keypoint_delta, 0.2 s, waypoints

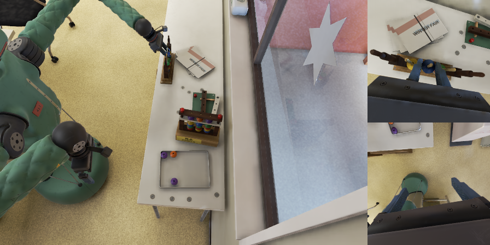R -292 836 307, 0 100 0, 10 0 -100, 110. L -67 1088 1082, 57 82 -3, -6 0 -100, 32. Base. Camera 1221, 2 87 49, 100 -3 0

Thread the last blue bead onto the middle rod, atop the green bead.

R500500500500500500500500500 L500520500502499531498499468 B500500500
